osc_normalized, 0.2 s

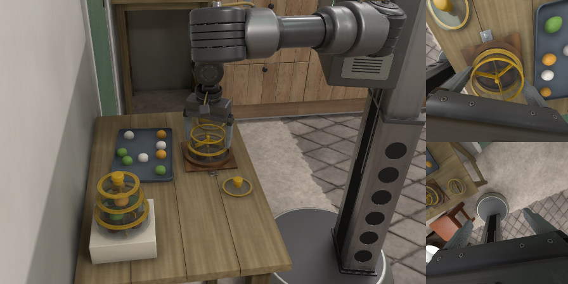R 352 -160 334, 0 0 -100, 0 -100 0, 110. L 433 231 57, 0 0 -100, 97 -25 0, 103. Base. Camera 348 1200 687, 6 -83 -55, -100 -9 2

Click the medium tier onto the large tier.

[0.000, 0.000, 0.000, 0.000, 0.000, 0.000, -1.00, 0.001, 0.002, 0.027, 0.000, 0.000, 0.000, -0.87, 0.000, 0.000, 0.000]
